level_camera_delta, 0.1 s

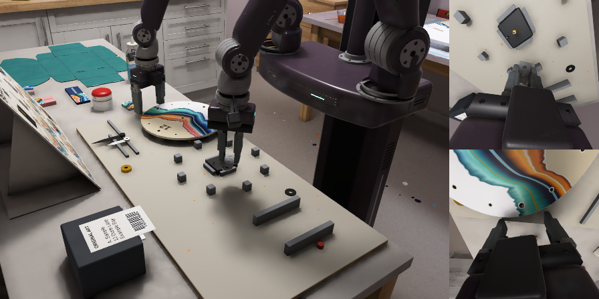R -218 526 1133, -1 100 0, -62 -1 -78, 80. L 25 471 760, -1 100 -1, 99 1 -17, 23. Base. Camera 562, 1 51 86, 100 -3 0

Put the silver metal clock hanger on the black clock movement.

R500500500 L487497529500541500494 B500500500
